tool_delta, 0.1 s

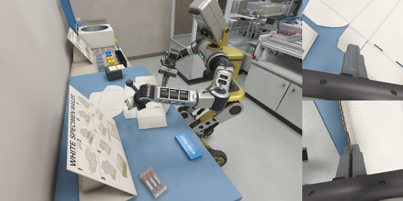R 64 559 920, -30 84 -44, -92 -38 -10, 3. L -109 515 670, -39 72 58, 83 0 56, 0. Base. Camera 1399, -2 59 81, 100 3 0

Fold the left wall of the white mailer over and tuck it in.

R493503496518500506498 L500500500 B500500500
